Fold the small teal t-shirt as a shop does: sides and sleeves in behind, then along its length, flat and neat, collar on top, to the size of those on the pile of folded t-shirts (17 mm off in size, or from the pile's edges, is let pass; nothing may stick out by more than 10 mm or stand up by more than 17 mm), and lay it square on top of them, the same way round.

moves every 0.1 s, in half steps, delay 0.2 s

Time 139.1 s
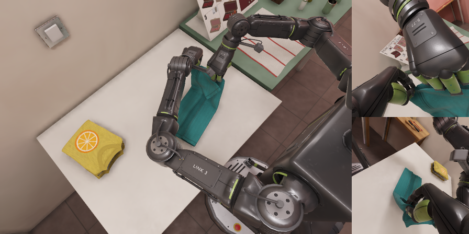C566 R540695383510599514438517423000t516543622i521557625m504557625r487553622l473555610e621654404 L515693399509597524466525410000t516455622i521442625m504443625r487446622l472444609e487656291

R477488455503496497500 L475490452508506496500e480506452
R478492457503496497500 L475494454505504497500
R479496460505496497500 L476494457505504497500
R479498460505496497500 L478498457506504495500
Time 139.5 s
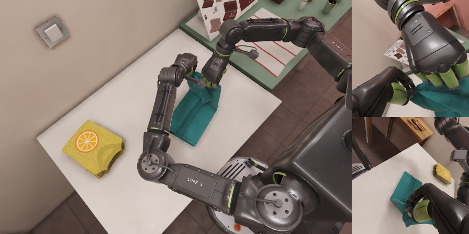C566 R535692374513598517441522422000t516543622i521557625m504556625r487553622l473555610e612653402 L509691389512595529463531413000t516455622i521442625m504443625r487446622l472444609e482657280

R480500462505496497500l500499500 L479502460506504495500
R484502465505498497500 L480502462507504498500
R485504468503498497500 L484504465504504499500
R486506470503496497500 L485506468505504497500
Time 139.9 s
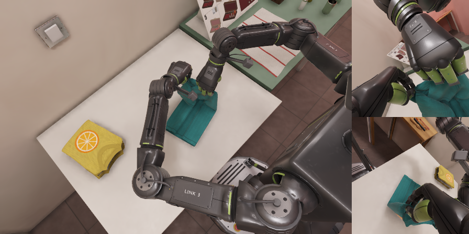C566 R530692366515597522444526421000t516543622i521557625m504556625r487553622l473554610e604652399 L504691380515593533461536415000t516455622i521442625m504443625r487446622l472444609e481661270

R488506473503498497500 L486506470
R489504476503498499500e476492488 L487506475503502499500
R494502486502498501500 L494502486503502499500
hold
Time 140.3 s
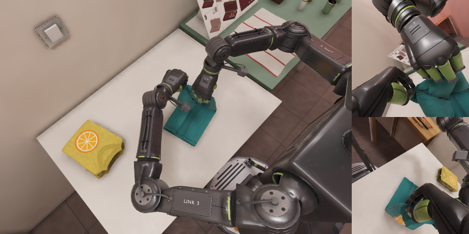C566 R527694360517596524446530421000t516543622i521557625m504556625r487553622l473554610e598651396 L500692374517592535459539418000t516455622i521442625m504443625r487446622l472444609e480663263

hold
hold
L503498499
hold
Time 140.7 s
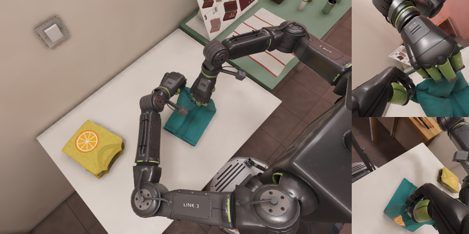C566 R526694359517595525447530421000t516543622i521557625m504556625r487553622l473554610e598651396 L500693373518591536459540418000t516455622i521442625m504443625r487446622l472444609e480664262

R504498499 L504498499
hold
R504498501
R504498501
